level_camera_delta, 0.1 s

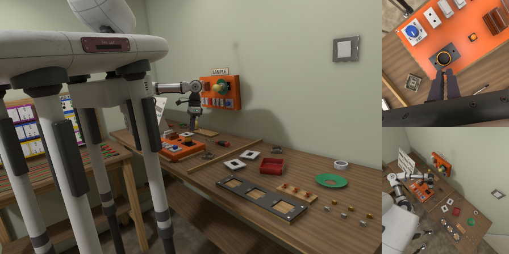R -37 335 1205, -22 98 -4, -22 -1 98, 8. Base. Camera 465, -3 26 96, 99 13 0

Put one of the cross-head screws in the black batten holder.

R498502482499554501492 B500500500
